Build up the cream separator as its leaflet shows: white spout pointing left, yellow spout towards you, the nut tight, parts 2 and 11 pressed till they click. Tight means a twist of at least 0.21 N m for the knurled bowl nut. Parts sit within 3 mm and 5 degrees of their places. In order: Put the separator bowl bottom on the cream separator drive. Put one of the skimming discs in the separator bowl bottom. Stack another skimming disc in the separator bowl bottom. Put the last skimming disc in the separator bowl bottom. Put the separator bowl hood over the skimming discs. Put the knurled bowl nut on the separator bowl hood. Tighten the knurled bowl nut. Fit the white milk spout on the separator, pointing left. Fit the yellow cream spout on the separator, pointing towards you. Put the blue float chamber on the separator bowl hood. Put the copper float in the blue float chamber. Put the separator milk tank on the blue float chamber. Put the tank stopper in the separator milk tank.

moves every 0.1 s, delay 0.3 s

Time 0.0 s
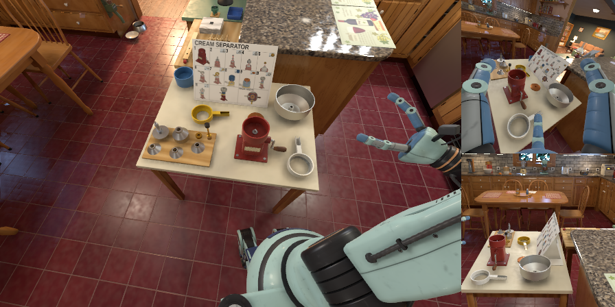C562 R593603329428514568569526567142t500418647i571541647m429541647e593521275

hold
B502502500
B506507500
B512514500
B518520500
B523526500
B526530500
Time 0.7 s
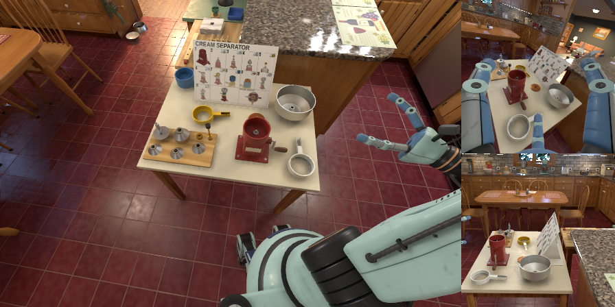C562 R593603329428514568569526567142t500418647i571541647m429541647e593521275

B528532500
B529533500
B529533500
B526531500
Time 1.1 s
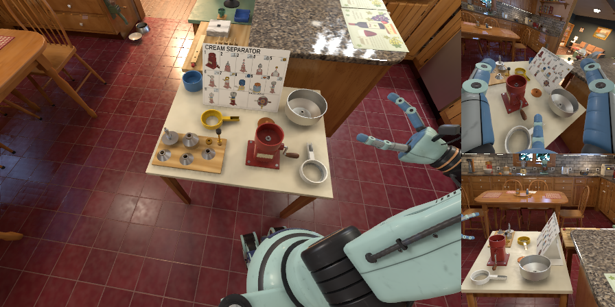C562 R593603329428514568569526567142t500418647i571541647m429541647e595521274

B524528500
B520523500
B515517500
B509511500
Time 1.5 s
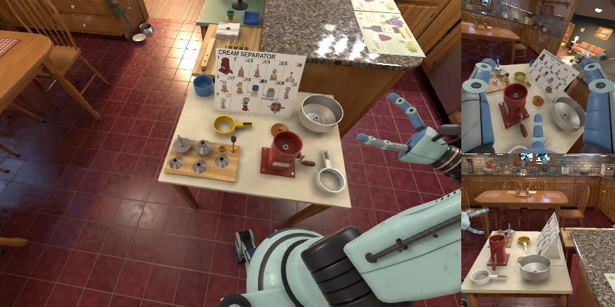C562 R593603328428514568569526567142t500418647i571541647m429541647e594521274

B504504500
hold
hold
hold
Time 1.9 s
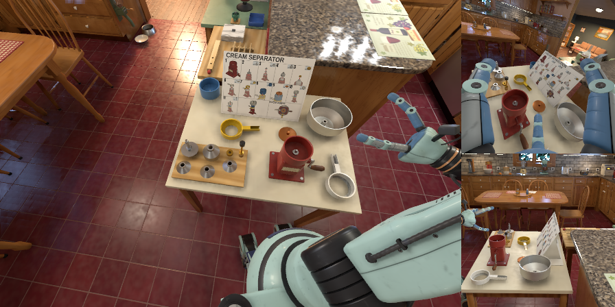C562 R593603329428514568569526567142t500418647i571541647m429541647e594521274

hold
hold
hold
hold
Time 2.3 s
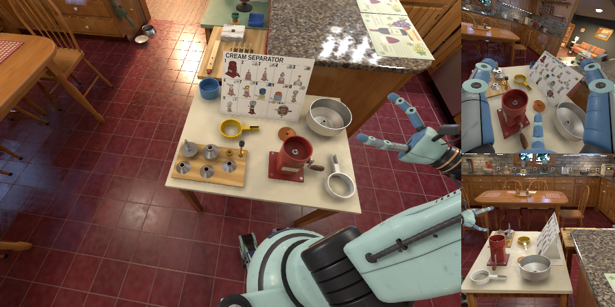C562 R593603329428514568569526567142t500418647i571541647m429541647e593521275

R492496502500500497500t500512500i490494500m510494500
R482492504501499493500
R471494506502498489500t500510499i491495499m509495499
R462497508502497486500t500507499i491495499m509495499
R455500510501497484500t500506500i490495500m510495500
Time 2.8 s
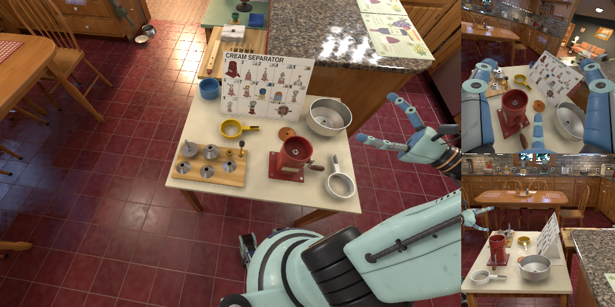C562 R591602329429515568570525567142t500421647i568539647m432539647e591520275

R452502511502496483500t500505500i490494500m510494500
R451503511502495483500t500506500i489494500m511494500
R451503511501495483500t500507500i490494500m510494500
R451503511501494483500t500508500i490494500m510494500
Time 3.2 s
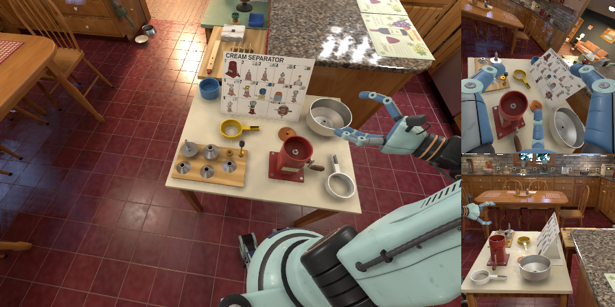C562 R575601332430527566570509570112t500434646i555532646m445532646e574512272

R451503511502493483500t500508500i490494500m510494500
R450504511501493483500t500509500i490494500m510494500
R450504511501493483500t500509500i490494500m510494500
R451503511501492484500t500511500i490494500m510494500
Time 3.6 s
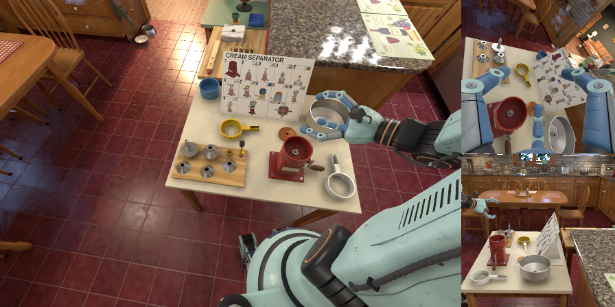C562 R554603337434543562564489576088t500442647i543525647m457525647e555506265

R450503512501492484500t500512500i496497500m504497500
R450504513500491484500t500512500i496498500m504498500
R451504512500490485500t500511500
R449504512500490485500t500507498i487493496m513493496
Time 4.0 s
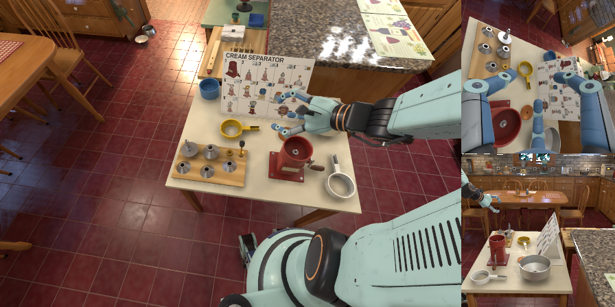C562 R532605342441558556550472582062t500454647i531518647m469518647e546504254

R450504512499490485500t500504500i499499500m501499500
R449503513499489486500t500508498i490494497m510494497
R448503514499488486500t500501501i505503502m495503502
R449503514499488487500t500499501
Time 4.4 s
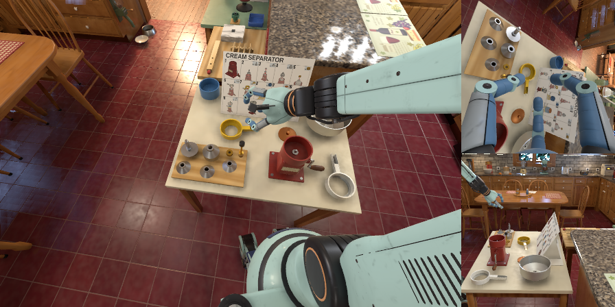C562 R509608346449571548530462587044t500468646i525515646m475515646e547504253

R449503513499488488500
R448504512498488487500
R449507512498488487500
R451512512497487488500
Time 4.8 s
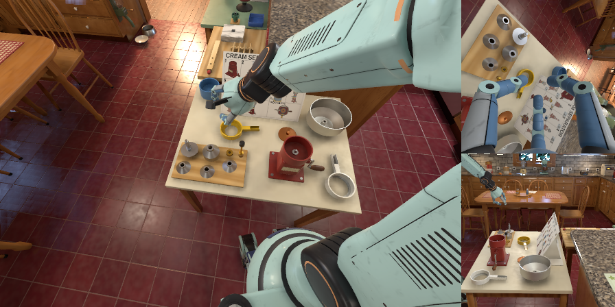C562 R487610351459582539506460591040t500471646i524514646m476514646e543506264

R454518511497487489500
R460527509497487489500
R465535508496486489500
R475541506495486490500
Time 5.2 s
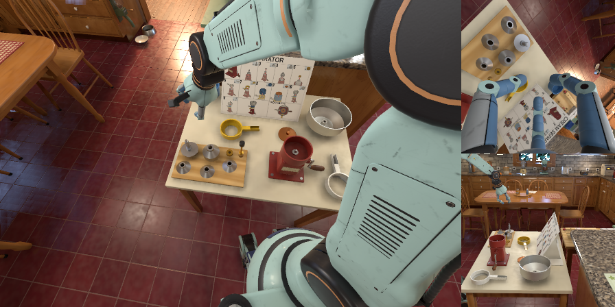C562 R465613356470591529480464591045t500470647i526515647m474515647e530512279

R483547504495486491500
R491549503495487491500
R496550502495487491500
R498549501494486492500
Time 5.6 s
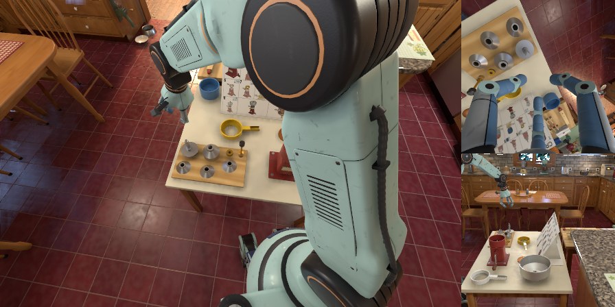C562 R450628359482597518456476586045t500470647i526515647m474515647e514525293

R499547500494487492500
R500539500495489493500
R500530500496491495500
R500517500
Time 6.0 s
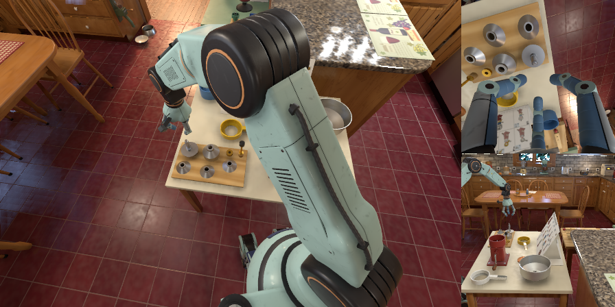C562 R447650359493600506436491577045t500470647i526515647m474515647e503541303

hold
hold
hold
R498513499t500505500i495497500m505497500
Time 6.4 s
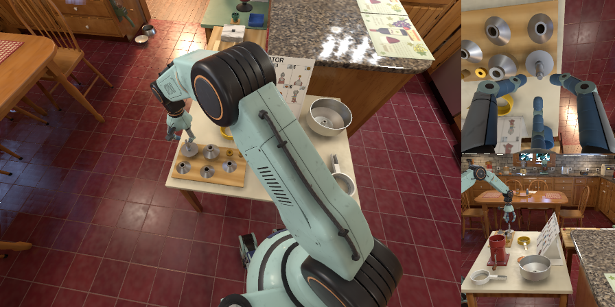C562 R448664359500600500427500568045t500470647i526515647m474515647e497552308

R497525497
R497527497t500505500i495497500m505497500
R498522498t500505500i495497500m505497500
R500516499t500505500i495497500m505497500
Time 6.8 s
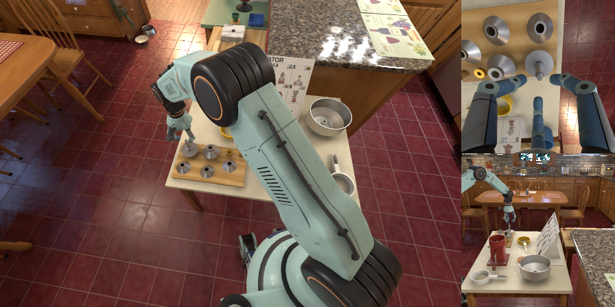C562 R447666359500600500427500568043t500471647i526515647m474515647e497553309

R500510500t500505500i495497500m505497500
Rt500505500i495497500m505497500
R500501500t500505500i495497500m505497500
Rt500505500i495497500m505497500
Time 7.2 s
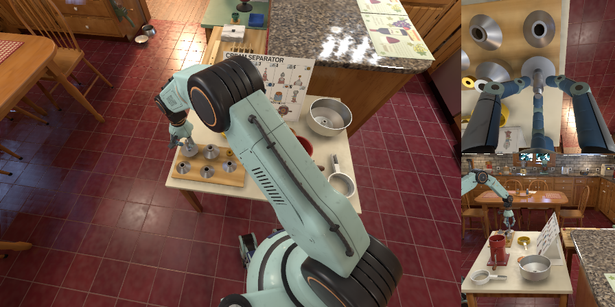C562 R446676358500600500427500568028t500478647i519511647m481511647e494559310

Rt500505500i495497500m505497500
Rt500505500i499499499m501499499
R500500500t500507496i489494494m511494494
Rt500515491i479488486m521488486
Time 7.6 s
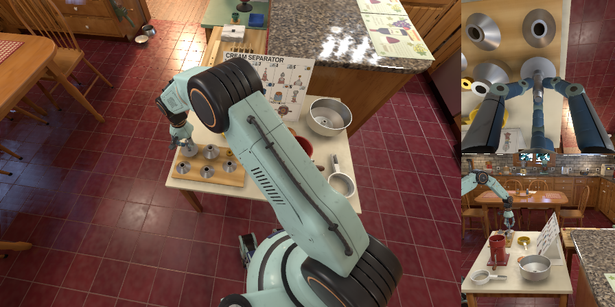C562 R446677358500600500427500568016t500484647i514508647m486508647e494560311

Rt500520487i472484480m528484480
Ri473485480
Rt500514492i480489487m520488487
Rt500513493i481490488m519489488
hold
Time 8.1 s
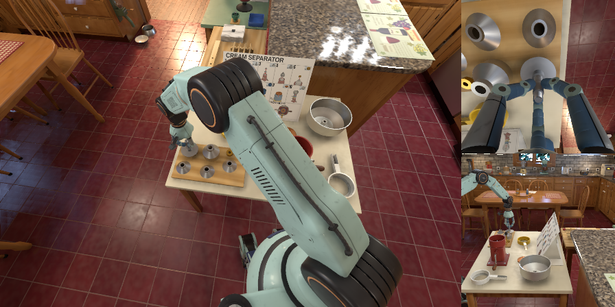C562 R446677358500600500427500568012t500486646i512506647m487507647e494560311

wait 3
R500498500
hold
hold
R500489500
R501478500
R504467499
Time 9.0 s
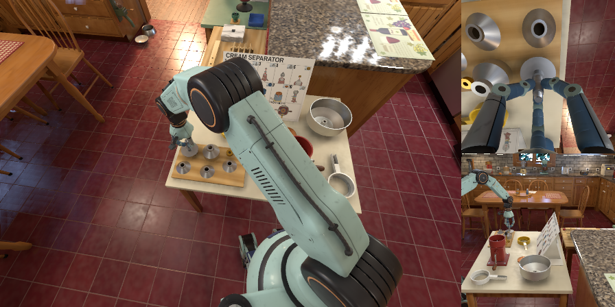C562 R446677358500600500427500568012t500486646i512507647m487507647e494560310

R510460498t500516491i478489485m522488485
R522459496t500518490i476488483m525487483
R535463494t500520489i473486481m527486481
R544468493
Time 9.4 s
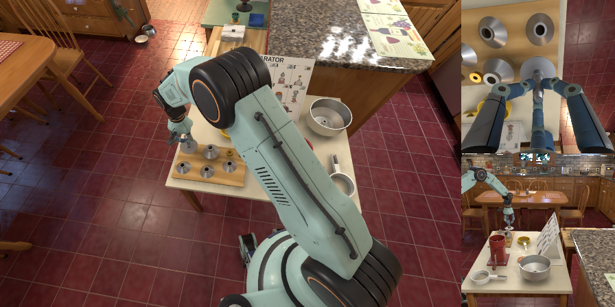C562 R448666358500600500427500568012t500486646i512507647m487507647e496554309

R548474492
R551479492t500519489
R551481492
R550482492
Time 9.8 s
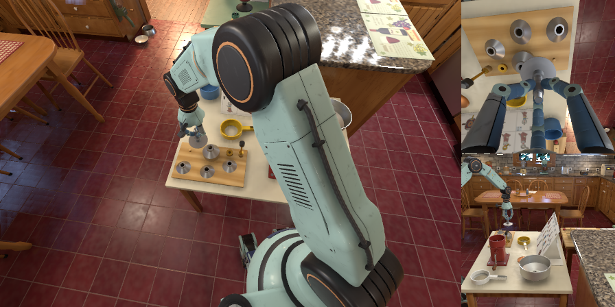C562 R464652356499600501427499568011t500487646i512507646m488507647e507538304

R551483491
R552483491
R551482492
R551482492
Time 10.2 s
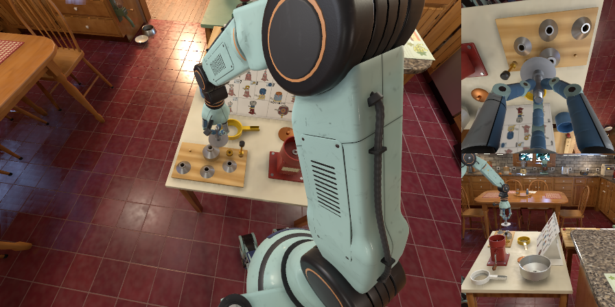C562 R486644352499600501427499568011t500487646i512507646m488507647e520526298

R552482492
R551483492
R551483492
R551483492
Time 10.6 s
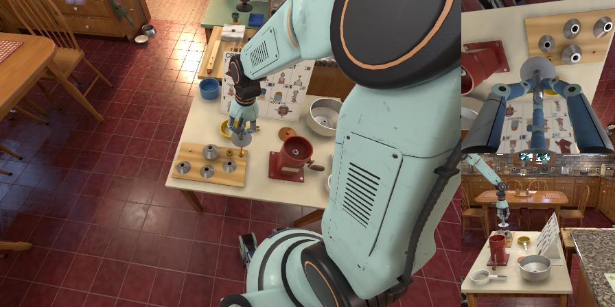C562 R509636349499600501427499568011t500487646i512507646m488507647e533517290

R552483492
R551484492
R552487492
R550495492
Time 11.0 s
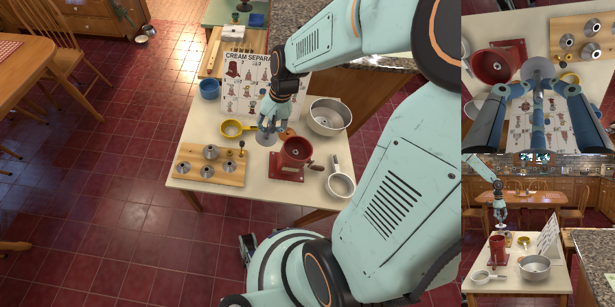C562 R531629345499600501427499568011t500487646i512507646m488507647e542511281

R546504492
R533514495
R517520498
R507514500
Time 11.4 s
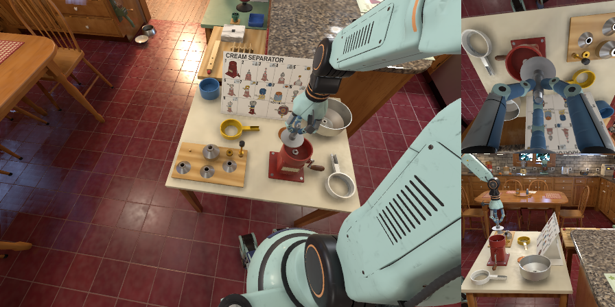C562 R553626342499600501427499568011t500487646i512507646m488507647e548509274

R502504500
hold
hold
R500503499501500500500
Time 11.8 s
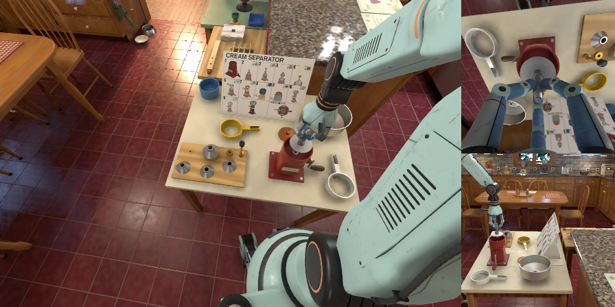C562 R561632341500600500427500568011t500487646i512507646m488507647e550510278

R500509497502500501500i473487481m527486480
R500516497
R500520499
R500518500
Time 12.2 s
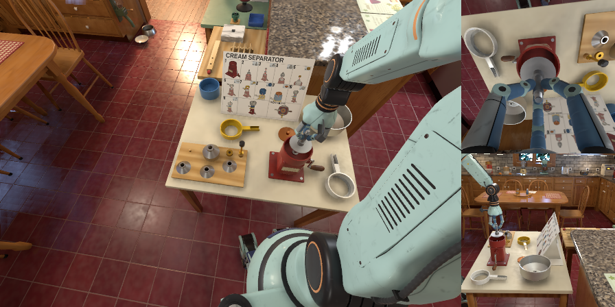C562 R561634340500600501427499568011t500487646i512507646m488507647e550510279

R500512500
R500508499
R500505500
hold
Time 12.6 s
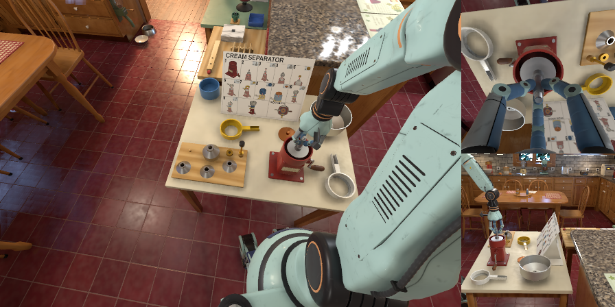C562 R561641340499600502427498568011t500487646i512507646m488507647e551513283

hold
R500502500t500522486i469485476m531484475
R500504499t500529480i463480466m538480465
R500507499t500529479i462480464m539479464
R500509500m539479463
R500511500t500529479i463478464m538478464
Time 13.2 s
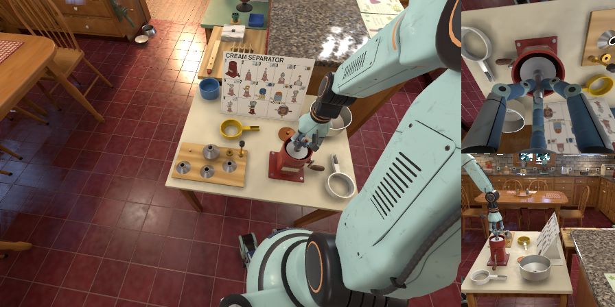C562 R561644340499600502427498568011t500487646i512507646m488507646e551513286

R500512500
Ri463478465
R500509499
R500505499
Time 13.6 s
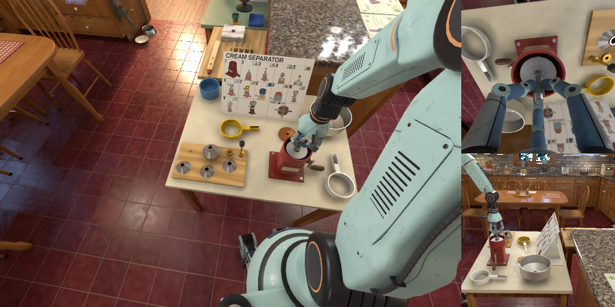C562 R561645341499600503427497568010t500488645i511507646m488507646e552514287

R500501499
R500498499
R500496499
R500496499
